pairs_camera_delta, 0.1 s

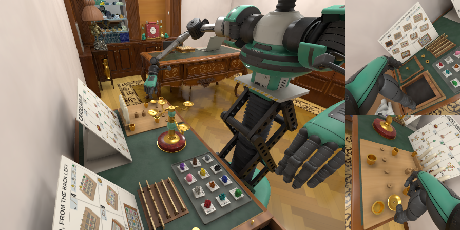R -124 -121 1148, 2 85 53, -26 52 -81, 33, tips 15 14 109, 15 80 110, 6 44 74, -10 41 66, -22 39 60. L 262 94 346, 0 85 53, 91 -22 34, 96, tips 15 12 123, 21 -106 124, 4 -106 125, -13 -107 122, -28 -104 102. Base. Camera 579, 0 -85 -53

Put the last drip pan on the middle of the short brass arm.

R: position x=-6 y=-1 z=+12 rotation rx=+0.3 ry=-0.2 rz=+0.1 grip=+1 thumb thumb_x=+0 thumb_y=+0 thumb_z=+0 index index_x=+0 index_y=+0 index_z=+0 middle middle_x=+0 middle_y=+0 middle_z=+0 ring ring_x=+0 ring_y=+0 ring_z=+0 little little_x=+1 little_y=+0 little_z=+0 | L: position x=+0 y=+0 z=+0 | base forward=+0 left=+0 turn_left=+0.0
